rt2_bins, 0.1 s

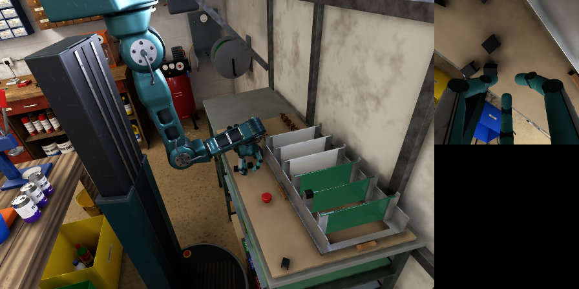R 319 153 61, 0 0 -100, 46 -89 0, 33, tips 0 -25 153, 21 12 153, -22 13 153. Base. Camera 307 -666 766, -10 82 -57, 99 3 -14

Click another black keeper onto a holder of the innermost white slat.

0 128 129 130 127 125 124 198 128 128 128 128 128 128 128 128 128 128 128 128
